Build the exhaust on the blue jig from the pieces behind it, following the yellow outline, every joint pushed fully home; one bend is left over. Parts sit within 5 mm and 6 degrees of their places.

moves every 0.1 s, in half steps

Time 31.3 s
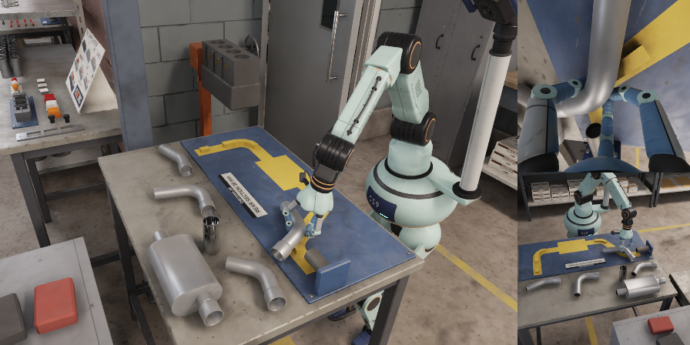C531 R539676465479598501596520482024t500466646i507511641m495511640e596570524

R487476506t500532485i488480488m511478488
R475452517498502500500
R461442543492506499500t500533485i489479488m510477487
R452438568484514498500
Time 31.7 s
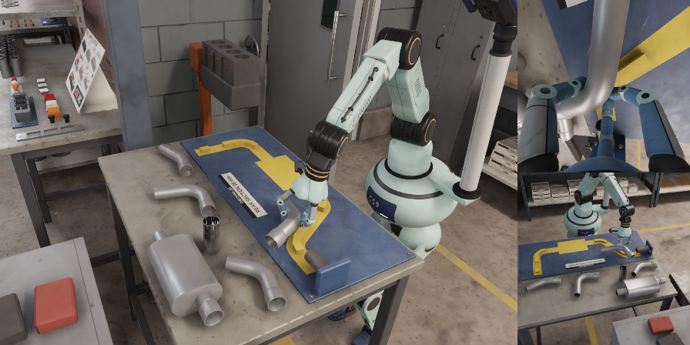C531 R534668469480598499596519480024t500465646i508511641m495510641e597567529

R449444584468524495500i490479489m509476488
R451452586457532492500m508476489
R456460582453536491500t500534484i491479489m507476489
R459466575453538493500
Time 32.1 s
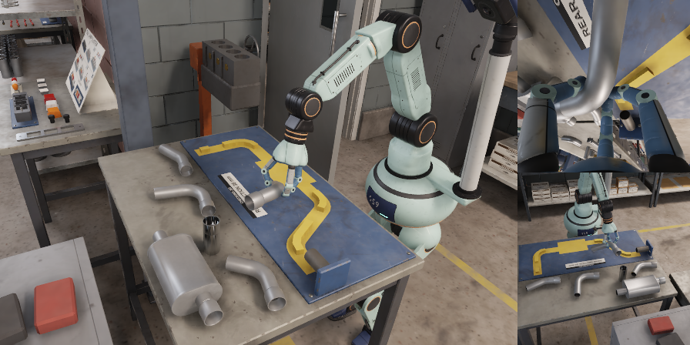C531 R523658486483595474589504455023t500464647i508510641m495510641e599560544

R464470569453538493500i492479490m505475490
R466470568453538491500i493478490m504475490
R466472568453538491500
R464470569451538491500i495479491m503475490
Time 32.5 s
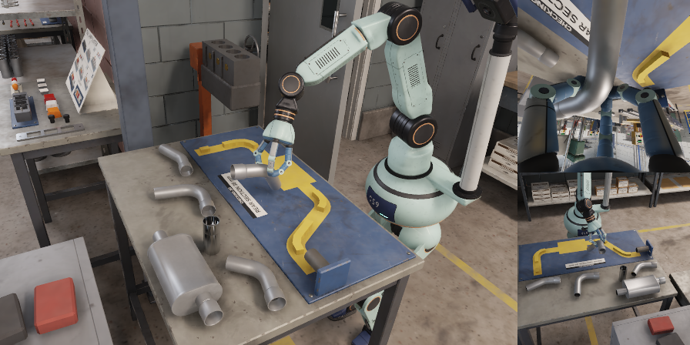C531 R515651501477582447572478435023t500463647i508508642m494508641e602557553

R461470573449540492500
R461470573449540492500t500536483i496479491m502476491
R463472573449540490500
R461472573447542490500i497478492m501477492
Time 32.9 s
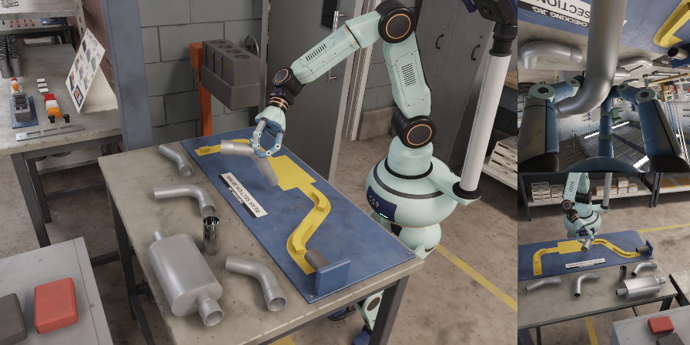C531 R506645516463559428548446431023t500462646i509508642m494508641e600557559

R461474575447542492500
R461480575447542492500
R461486575447540492500
R461494575447542490500
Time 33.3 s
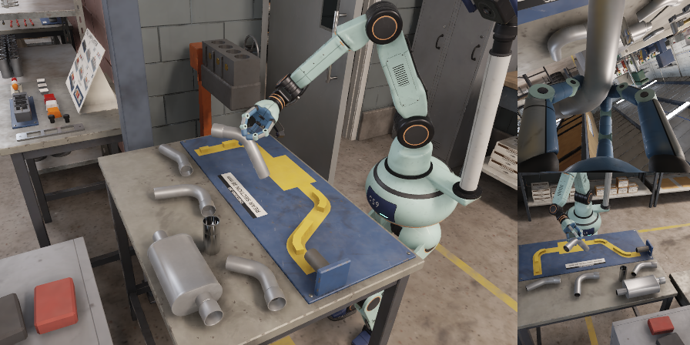C531 R496639532443532425524419447023t500462646i509507642m495507641e593559564

R461504573447542490500
R459516571447540492500
R460540569447540492500m500478493
R462560565451538493500
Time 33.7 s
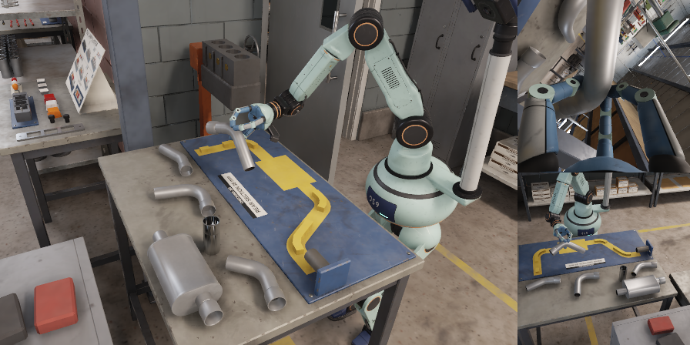C531 R487643548422509438505402479023t500462646i509506642m495507641e582566569

R468574554462530494500
R474582543473520494500
R487576520484512496500
R500560500
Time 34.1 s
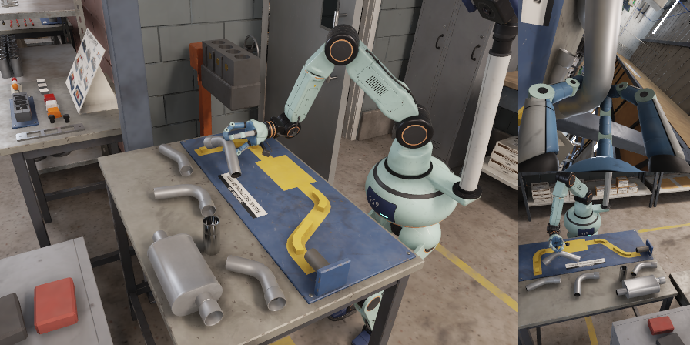C531 R481659558413501451500400499022t500462646i509506642m495507641e568580573

R505532493
hold
R500498498498500500500t500538482i497481492m499479493
hold
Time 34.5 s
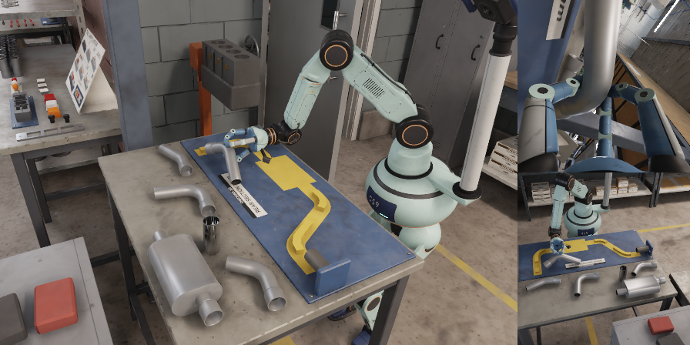C531 R481663557413500451500400500022t500462646i509506642m495507641e566583573

R500500500
R500508500
R500516500498500500500
R500518498
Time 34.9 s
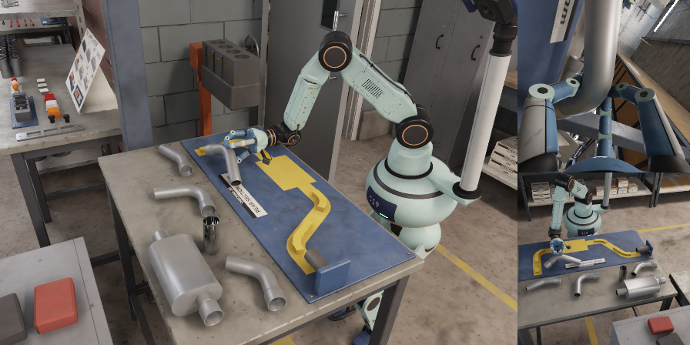C531 R481665557413500451499400501022t500462646i509506642m495507641e564584574

R500514498
R500508500
R500504500
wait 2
R500500500500500500500
hold
